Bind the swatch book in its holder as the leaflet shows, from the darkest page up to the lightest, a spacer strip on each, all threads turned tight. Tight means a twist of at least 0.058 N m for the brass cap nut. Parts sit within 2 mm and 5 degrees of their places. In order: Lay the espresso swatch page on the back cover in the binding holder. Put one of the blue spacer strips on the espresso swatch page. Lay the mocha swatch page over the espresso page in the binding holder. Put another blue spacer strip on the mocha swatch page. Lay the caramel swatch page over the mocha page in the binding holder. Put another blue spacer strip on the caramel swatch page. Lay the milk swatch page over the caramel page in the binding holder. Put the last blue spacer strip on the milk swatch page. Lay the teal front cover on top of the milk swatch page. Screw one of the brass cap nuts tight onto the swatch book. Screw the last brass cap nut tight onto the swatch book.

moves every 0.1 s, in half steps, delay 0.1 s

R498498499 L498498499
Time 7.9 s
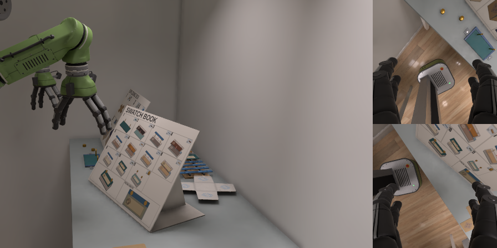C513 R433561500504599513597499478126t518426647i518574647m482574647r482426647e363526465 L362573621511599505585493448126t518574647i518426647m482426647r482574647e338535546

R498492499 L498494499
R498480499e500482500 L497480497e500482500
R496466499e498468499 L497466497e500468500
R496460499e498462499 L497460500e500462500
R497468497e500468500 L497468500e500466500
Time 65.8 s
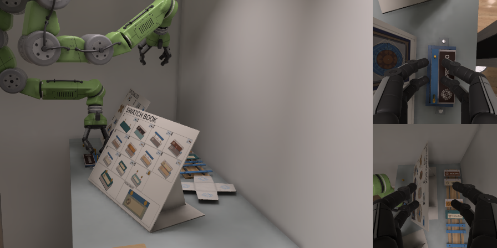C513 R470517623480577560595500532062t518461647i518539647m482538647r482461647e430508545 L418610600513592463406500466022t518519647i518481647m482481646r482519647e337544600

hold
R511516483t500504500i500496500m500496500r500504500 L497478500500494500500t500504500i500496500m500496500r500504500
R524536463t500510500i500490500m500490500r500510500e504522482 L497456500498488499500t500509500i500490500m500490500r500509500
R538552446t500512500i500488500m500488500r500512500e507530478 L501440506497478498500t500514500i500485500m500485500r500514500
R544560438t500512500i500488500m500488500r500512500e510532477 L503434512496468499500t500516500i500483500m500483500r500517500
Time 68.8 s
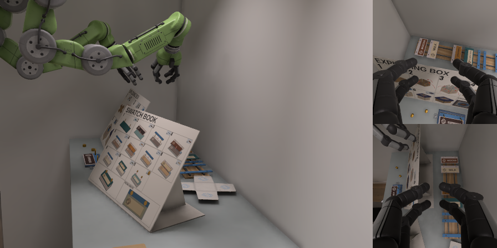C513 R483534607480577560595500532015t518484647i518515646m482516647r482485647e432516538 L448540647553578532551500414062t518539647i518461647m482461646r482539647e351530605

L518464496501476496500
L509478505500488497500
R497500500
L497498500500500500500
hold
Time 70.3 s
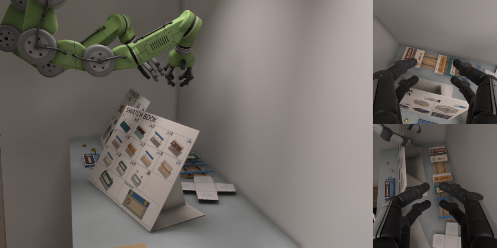C513 R502534582491578563599500514016t518484647i518515646m482516647r482485647e439516523 L479534626556577529547500412062t518539647i518461647m482461646r482539647e379527603

B522479427
B523478424
B523477422
B523477421
B523478422
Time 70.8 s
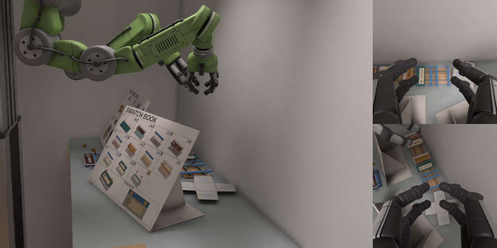C513 R522534535509577563599500485016t518484647i518515646m482516647r482485647e445516498 L512534584562577512520500402062t518539647i518461647m482461646r482539647e409527591

B522479426
B521480432
B519482438
B517485446
B513488455
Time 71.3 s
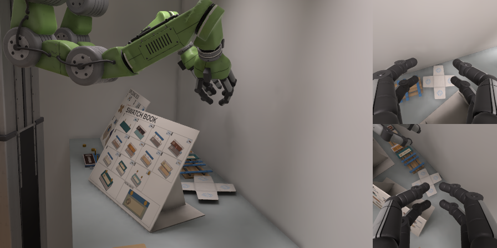C513 R528534495523577559593500463016t518484647i518515646m482516647r482485647e444516478 L529534545563577498497500400062t518539647i518461647m482461646r482539647e429527577

B510490465
B507493476
B504497488
hold
hold
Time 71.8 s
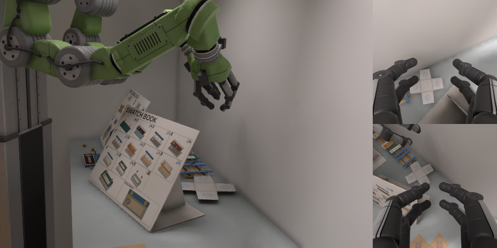C513 R527534478529577557589500454016t518484647i518515646m482516647r482485647e442516468 L533534528563577492487500401062t518539647i518461647m482461646r482539647e438527568

hold
hold
hold
hold
L496500502501506506500
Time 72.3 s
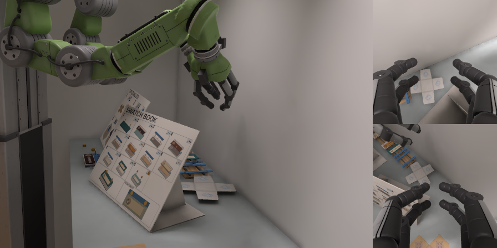C513 R527534479529577556589500454016t518484647i518515646m482516647r482485647e442516468 L533534529563577492487500401062t518539647i518461647m482461646r482539647e438527568

L495504509502516512500
L494522519502526514500
L493544525504536516500
L492554529506540517500
L490554534506542515500
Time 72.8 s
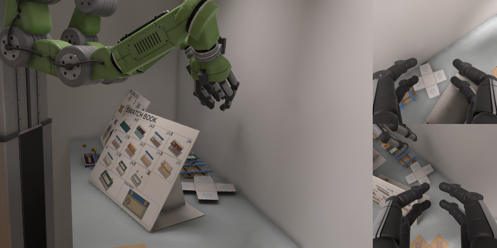C513 R527534479529577556589500454016t518484647i518515646m482516647r482485647e442516468 L532540532551584482466500406062t518539647i518461647m482461646r482539647e439526570

L488550536506542513500
L489546538508540513500
L487544542510542513500
L488540546509542511500
L486538548511542509500
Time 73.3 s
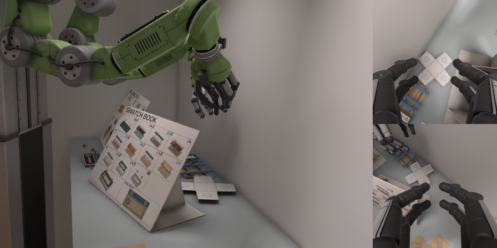C513 R527534479529577556589500454016t518484647i518515646m482516647r482485647e442516468 L528555543528592471430499429062t518539647i518461647m482461646r482539647e441527574

L486536548511542509500
L486532548511542507500
L484530550511542507500
L484528552513542506500
L484526552513542504500e513506508
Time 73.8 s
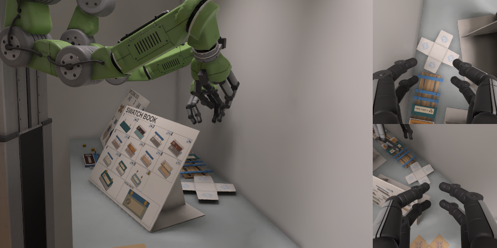C513 R527534479529577556589500454016t518484647i518515646m482516647r482485647e442516468 L525563555512595473409500458062t518539647i518461647m482461646r482539647e443527576

Re504500499 L482524551512542502500e511510507
L482522553512542502500
L483520555512542502500
L482520553512542500500
L482516553512542498500
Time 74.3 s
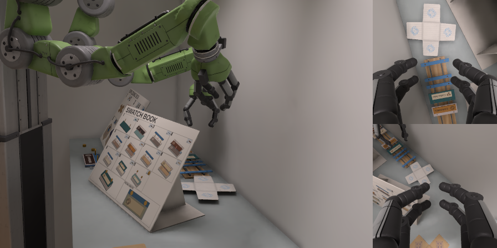C513 R527534479529577556589500454016t518484647i518515646m482516647r482485647e442516468 L520570570500598481400500497062t518539647i518461647m482461646r482539647e445529578

L483516555512542498500
L481516555512542498500e493502505
L481514555512542498500e489500505
L481512555512544497500
L481512555511544495500
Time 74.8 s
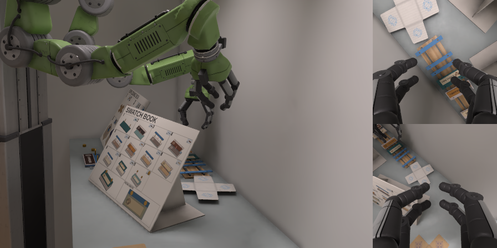C513 R527534479529577556589500454016t518484647i518515646m482516647r482485647e442516468 L516574585497600492407500536062t518539647i518461647m482461646r482539647e444530580

L481512555511542495500
L481512555509542495500
L481510555509544493500
L481508555509544493500
L481508555507544493500
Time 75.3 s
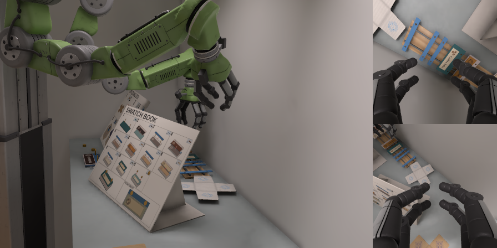C513 R527534479529577556589500454016t518484647i518515646m482516647r482485647e442516468 L511578601502600501431500573062t518539647i518461647m482461646r482539647e438537582

L481508555507542493500
L479508557507542491500
L478508565505540493500
L472508584502528498500
L467510605500514500500
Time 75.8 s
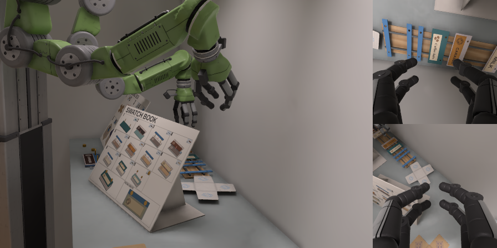C513 R527534479529577556589500454016t518484647i518515646m482516647r482485647e442516468 L506580616509600503459500591062t518539647i518461647m482461646r482539647e434541583

L464512617500506502500
L463512622500504502500
L463512624501504504500
L461512624
L461512622502502504500
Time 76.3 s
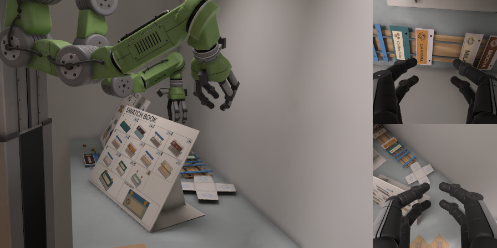C513 R527534480529577556589500454016t518484647i518515646m482516647r482485647e442516468 L496584652507600501465501594062t518539647i518461647m482461646r482539647e441541596

L461514622501504504500
L463518622501504504500
L465526619501504506500
L466544611501504506500
L470560597502504504500
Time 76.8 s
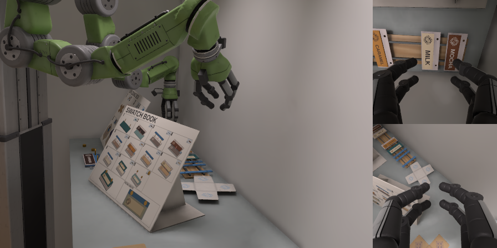C513 R527534480529577556589500454016t518484647i518515646m482516647r482485647e442516468 L487590681503600499469501595062t518539647i518461647m482461646r482539647e445536613

L480568565502502504500
L490566532502502504500
L495542509
hold
hold
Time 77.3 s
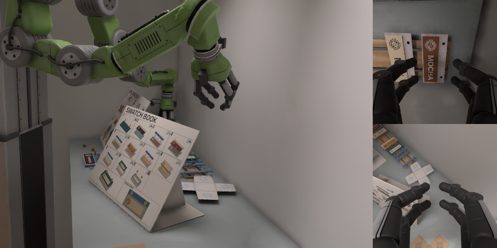C513 R527534480529577556589500454016t518484647i518515646m482516647r482485647e442516468 L483605694500600499471501596062t518539647i518461647m482461646r482539647e448530626

hold
hold
hold
L500500500
L502498498
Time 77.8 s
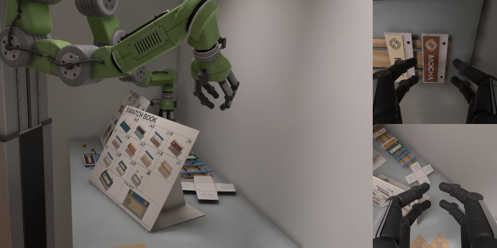C513 R527534480529577556589500454016t518484647i518515646m482516647r482485647e442516468 L483605693500600500471500596062t518539647i518461647m482461646r482539647e448530626

hold
hold
L498498498
hold
L498508498
L498526498
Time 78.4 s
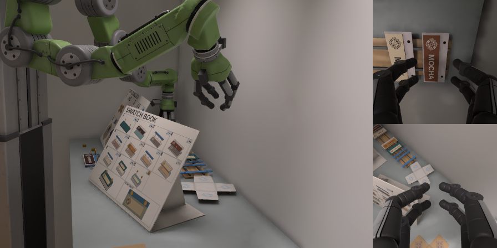C513 R527534480529577556589500454016t518484647i518515646m482516647r482485647e442516468 L484605693500600500471500596062t518539647i518461647m482461646r482539647e448530626

L498540498
L498542498
L498538496
L498526496
L498514498
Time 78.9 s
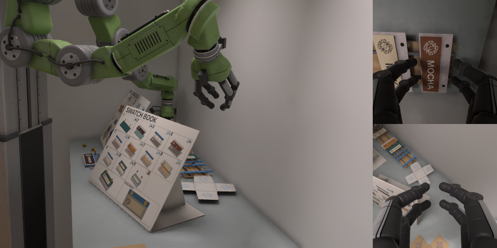C513 R527534480529577556589500454016t518484647i518515646m482516647r482485647e442516468 L484615693500600500471500596062t518539647i518461647m482461646r482539647e449529628

hold
L498500498
Lt500497500i500503500m500503500r500497500
Lt500491500i500508500m500508500r500492500
Lt500488500i500512500m500512500r500488500
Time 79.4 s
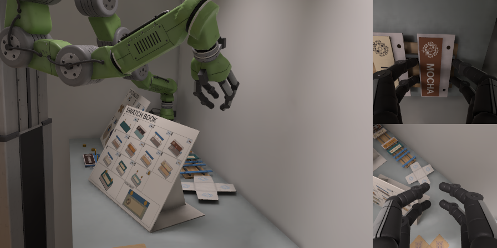C513 R527534480529577556589500454016t518484647i518515646m482516647r482485647e442516468 L484617693500600500471500596056t518536647i518463647m482463646r482537647e450528629

Lt500496500i500504500m500504500r500496500
Lt500497499i500506499m500505500r500496499
Lt500494498i500512498m500510498r500491498
Li500511498
hold
Lm500508499
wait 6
L496496499
L496494499
L498494498
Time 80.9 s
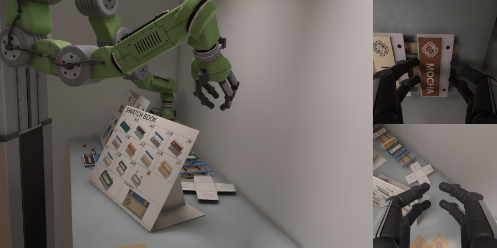C513 R527534480529577556589500454016t518484647i518515646m482516647r482485647e442516468 L483617693500600500470500596053t518534647i518465647m482465646r482535647e450528629

L498492498
hold
L498494498
L498494498
hold
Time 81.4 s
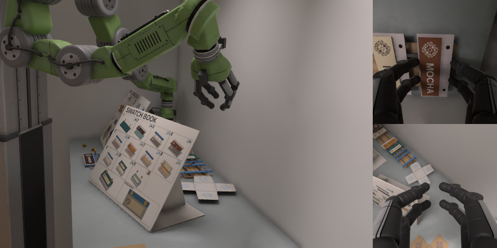C513 R527534480529577556589500454016t518484647i518515646m482516647r482485647e442516468 L483616693500600500470500596053t518534647i518465647m482465646r482534647e449529628

L498496498
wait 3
L498494498
L498490498
L498486498
L498482498
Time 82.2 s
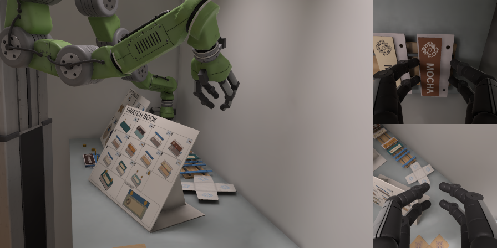C513 R527534480529577556589500454016t518484647i518515646m482516647r482485647e442516468 L483615693500600500471500596053t518534647i518465647m482465646r482534647e449529628

L498472498500502500500
L498460496500508498500
L497436494501520496500
L497416490501530494500
L499408480501536494500
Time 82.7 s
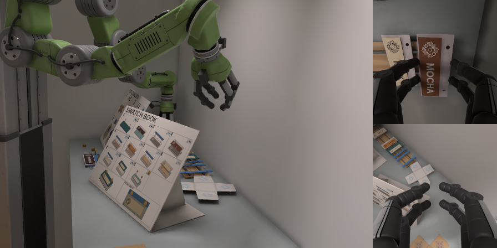C513 R527534480529578556589500454016t518484647i518515646m482516647r482485647e442516468 L483605693501600501477500597053t518534647i518465647m482465646r482534647e447531624

L502412467499538494500e491512475
L506428451498538496500e494514470
L510442436498538498500e495514462
L513460424498538498500e494518456
L513474416498538498500
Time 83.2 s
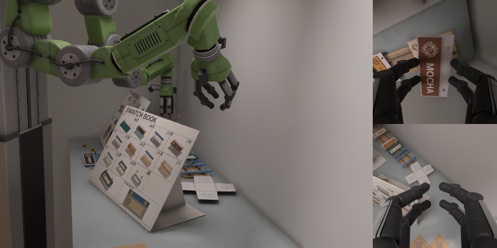C513 R527534480529577556589500454016t518484647i518515646m482516647r482485647e442516468 L485584681506600500514499599053t518534647i518465647m482465646r482534647e444537613

L515484411498538498500
L517490409496538497500
L518496407495540495500
L518500407495538495500
L520500407495538495500
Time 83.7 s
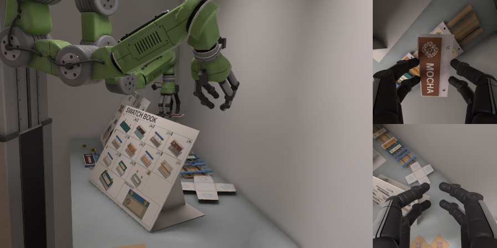C513 R527534480529577556589500454016t518484647i518515646m482516647r482485647e442516468 L489581659508600497545499589053t518534647i518465647m482465646r482534647e441540602

L520500407493538495500
L522500406491538495500
L524500406491538493500
L524498404491536493500
L524494404489536493500
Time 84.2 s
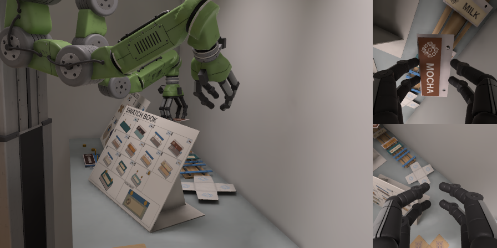C513 R527534480529577556589500454016t518484647i518515646m482516647r482485647e442516468 L496580632511599488575500566053t518534647i518465647m482465646r482534647e436542589

L526490406489536493500e491484477
L528486406487536494500e494476481
L529482408485536494500e498472486
L529480408485534494500e503476490
L530472405487524494500
